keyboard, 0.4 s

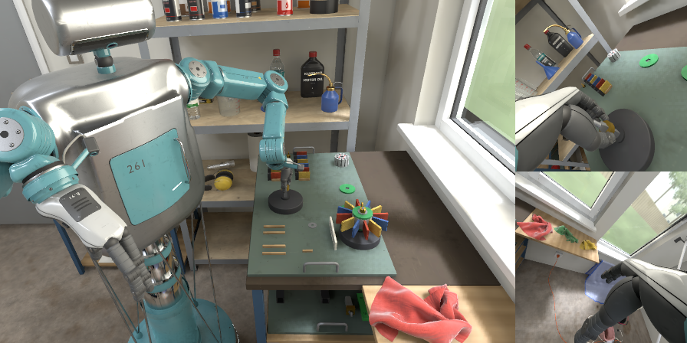R -224 363 340, 0 100 0, 81 0 -58, 96, tips 15 -12 123, 21 106 124, 4 106 125. L 61 648 961, 0 100 2, -27 2 -96, 21, tips 16 -26 125, 21 -62 126, 4 -62 125. Base. Camera 1541, -3 52 85, 100 6 0

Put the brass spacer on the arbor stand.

L> d1 f26 x15 thumb -1 -1 -1
